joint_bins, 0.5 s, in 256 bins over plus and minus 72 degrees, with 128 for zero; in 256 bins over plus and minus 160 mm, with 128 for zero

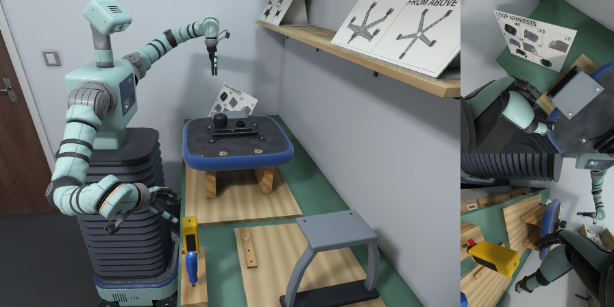R joints -2 52 48 86 148 -127 -81, 344 -551 269, 74 7 -67, -10 99 0, 72, tips 12 -3 105, 20 82 105, 5 82 105. L joints 97 84 -67 102 -109 124 -85, 440 268 453, 6 -68 -73, 7 -73 68, 52, tips 12 -7 104, 18 -72 105, 3 -71 105. Torso joints 298. Base. Camera 472 -1149 767, 3 88 -48, 100 -3 0

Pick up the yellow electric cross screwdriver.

135 117 126 119 116 125 117 229 128 128 128 128 128 128 128 128 128 128 128 128 128 128 128 128 163 128 128 128 128 128 128 128 128 128 128 128 128 128
